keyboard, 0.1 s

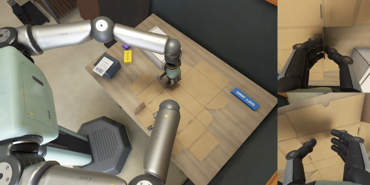R 32 897 222, -6 99 12, -54 -14 83, 37, tips 0 -28 145, 23 26 146, 0 26 146, -23 26 146. L 85 906 465, 2 100 -4, -55 5 83, 0, tips 0 9 145, 23 -10 147, 0 -7 147, -23 -5 146. Base. Camera 967, -10 91 40, 99 11 0

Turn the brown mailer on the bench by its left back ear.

R> a12 r2 s7 i1 e2 j1 L> a2 w3 e2
